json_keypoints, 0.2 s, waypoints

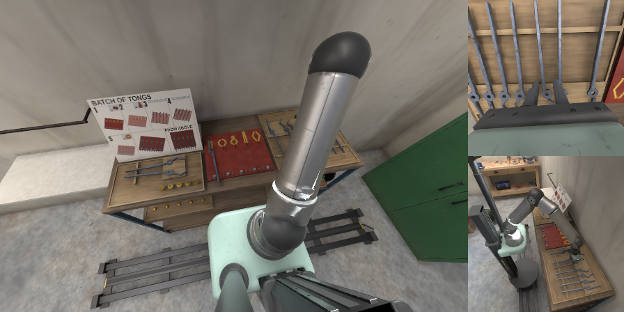R 470 -307 74, -1 0 -100, -6 100 0, 28. Base. Camera 0 136 685, 52 -10 -85, -19 -98 0
{"arm": {"points": [471.4, -307.5, 194.1, 471.9, -331.3, 74.0, 469.1, -283.3, 74.1]}, "base": [0.0, 0.0, 0.000]}

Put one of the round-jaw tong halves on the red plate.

{"arm": {"points": [472.0, -314.3, 185.3, 472.9, -338.7, 65.4, 470.1, -290.7, 65.3]}}
